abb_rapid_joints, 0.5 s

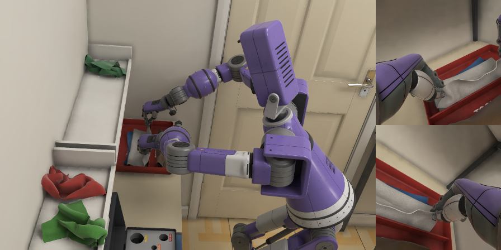R joints 116 60 -111 91 39 -36 63, 622 -338 91, 15 -9 -99, 99 1 15, 0, tips 16 43 125, 25 51 126, 5 45 125, -10 43 55. L joints 113 2 -112 83 31 -60 119, 581 -144 88, 17 -30 -94, -99 -9 -15, 0, tips 15 -39 125, 25 -47 125, 3 -46 125, -10 -43 56. Torso joints 375. Base. Camera 242 1267 1305, 10 -80 -59, -98 -19 9
T_ROB_R: MoveAbsJ [115.5,60.2,-110.5,91.1,39.1,-36.1,62.7], vmax, fine, tool0;
T_ROB_R: g_MoveTo 0.0;
T_ROB_R: Set_thumb [16.2,43.4,125.1];
T_ROB_R: Set_index [25.4,51.3,126.0];
T_ROB_R: Set_middle [4.6,45.1,124.8];
T_ROB_R: Set_ring [-9.8,42.8,55.5];
T_ROB_L: MoveAbsJ [112.8,2.3,-111.7,83.1,30.5,-59.9,119.0], vmax, fine, tool0;
T_ROB_L: g_MoveTo 0.0;
T_ROB_L: Set_thumb [14.9,-39.1,124.8];
T_ROB_L: Set_index [24.6,-47.4,124.8];
T_ROB_L: Set_middle [3.1,-45.5,124.8];
T_ROB_L: Set_ring [-9.9,-42.8,55.5];
Set_torso [374.6];
Set_base [0.0,0.0,0.0];

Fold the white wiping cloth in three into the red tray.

T_ROB_R: MoveAbsJ [115.4,55.1,-111.7,83.7,46.0,-34.5,57.8], vmax, fine, tool0;
T_ROB_R: Set_thumb [16.7,63.4,117.2];
T_ROB_R: Set_index [21.0,39.6,121.8];
T_ROB_R: Set_middle [4.6,38.2,120.3];
T_ROB_R: Set_ring [-9.8,42.3,55.8];
T_ROB_L: MoveAbsJ [113.0,1.1,-112.7,76.4,36.2,-54.4,113.8], vmax, fine, tool0;
T_ROB_L: Set_thumb [17.0,-58.7,117.4];
T_ROB_L: Set_index [21.0,-39.5,121.3];
T_ROB_L: Set_middle [4.9,-38.9,120.9];
T_ROB_L: Set_ring [-9.9,-41.9,56.2];
Set_base [0.0,-0.2,0.0];
